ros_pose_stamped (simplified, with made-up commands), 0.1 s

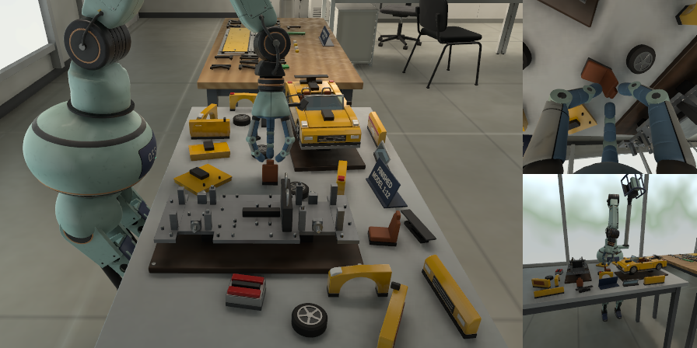R 395 -156 76, 0 -26 -97, 0 -97 26, 29, tips 0 -22 146, 20 11 146, -20 11 147. Base. Camera 396 -1085 550, -2 87 -49, 100 2 0
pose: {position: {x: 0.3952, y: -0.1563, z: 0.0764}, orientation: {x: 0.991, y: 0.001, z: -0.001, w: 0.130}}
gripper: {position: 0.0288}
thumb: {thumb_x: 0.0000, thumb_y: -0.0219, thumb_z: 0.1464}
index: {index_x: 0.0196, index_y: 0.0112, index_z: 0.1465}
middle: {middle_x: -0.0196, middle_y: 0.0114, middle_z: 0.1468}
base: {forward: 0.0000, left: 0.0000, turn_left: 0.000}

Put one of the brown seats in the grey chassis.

pose: {position: {x: 0.3958, y: -0.1563, z: 0.0683}, orientation: {x: 0.991, y: 0.001, z: -0.001, w: 0.130}}
gripper: {position: 0.0171}
thumb: {thumb_x: 0.0000, thumb_y: -0.0174, thumb_z: 0.1454}
index: {index_x: 0.0137, index_y: 0.0082, index_z: 0.1449}
middle: {middle_x: -0.0137, middle_y: 0.0075, middle_z: 0.1452}
base: {forward: 0.0001, left: 0.0000, turn_left: 0.000}
